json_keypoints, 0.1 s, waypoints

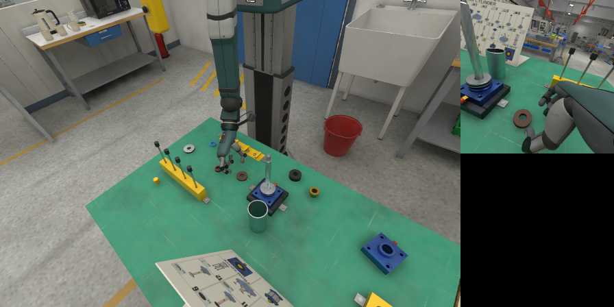R 508 303 32, 2 48 -88, 100 -4 0, 32, tips 16 14 112, 16 79 111, 6 44 73. Base. Camera 854 680 645, -45 -52 -72, -67 73 -11
{"arm": {"points": [506.6, 245.5, 137.5, 482.3, 304.1, 32.4, 534.6, 302.1, 32.2], "thumb": [15.5, 13.8, 111.9], "index": [15.5, 78.5, 110.9], "middle": [6.1, 43.6, 73.3]}, "base": [0.0, 0.0, 0.000]}

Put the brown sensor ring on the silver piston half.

{"arm": {"points": [506.0, 244.4, 136.6, 483.9, 303.1, 31.5, 531.4, 301.3, 31.3], "thumb": [15.5, 16.7, 112.4], "index": [16.3, 74.5, 109.4], "middle": [6.1, 43.7, 70.3]}, "base": [0.0, 0.0, -0.001]}
